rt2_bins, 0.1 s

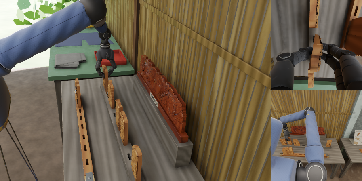R 737 192 202, 0 0 -100, -100 8 0, 14, tips 0 -20 175, 15 18 176, -15 15 178. Base. Camera 384 -1250 898, 32 82 -48, 94 -35 4

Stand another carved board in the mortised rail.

0 115 121 128 128 128 128 255 128 128 128 128 128 128 128 128 128 128 128 128
